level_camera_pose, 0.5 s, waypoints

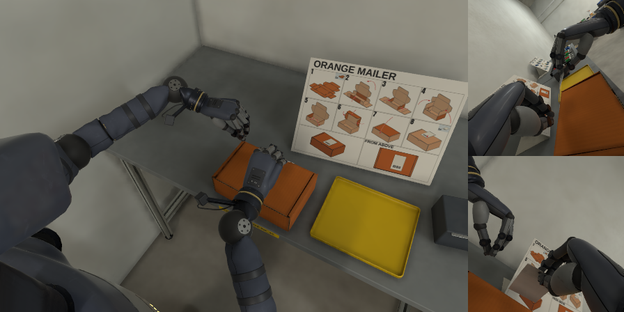R 43 626 497, 36 57 74, 25 -82 52, 0, tips 15 41 123, 22 52 125, 4 52 124, -12 48 121, -27 50 110. L -28 653 601, 47 87 -16, -81 50 30, 0, tips 15 -43 125, 21 -53 126, 4 -51 125, -13 -51 122, -27 -53 109. Base. Camera 1675, -6 78 63, 100 7 0
R511657374536557574525418552000t500500500i500500500m500500500r500500500l500500500 L493663400547587484419550530000t500500500i500500500m500500500r500500500l500500500 B500500500

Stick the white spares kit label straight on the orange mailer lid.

R511661374531557576526418551000t500508497i499495498m501496498r500499501 Lt501496499i499503499m500501500r500499500
